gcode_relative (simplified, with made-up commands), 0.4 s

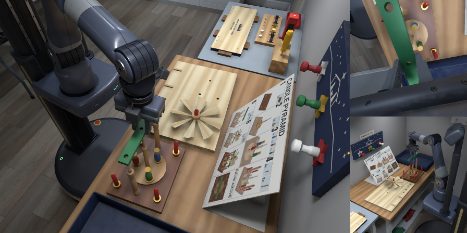R 532 -164 256, -8 0 -100, 98 19 -8, 27. Base. Camera 811 -456 774, -33 55 -77, 86 51 0

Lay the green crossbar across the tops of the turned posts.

G91 G1 X-2.6 Y-0.1 Z-8.0 A0.3 B-0.3 C0.0 S17.8
